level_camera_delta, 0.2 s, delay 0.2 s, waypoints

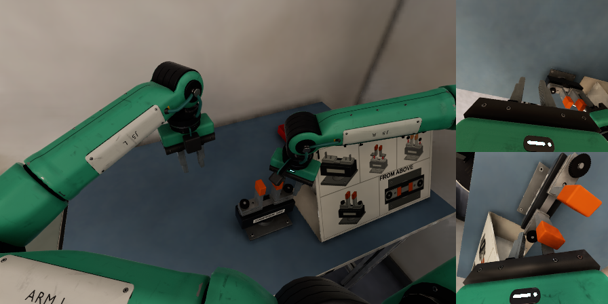R 161 527 396, 4 100 6, -87 0 50, 30. L -92 416 386, 1 100 -2, 90 0 43, 30. Base. Camera 648, -1 70 72, 100 2 0

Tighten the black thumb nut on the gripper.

R499500500500500500471 L500500501 B500500500
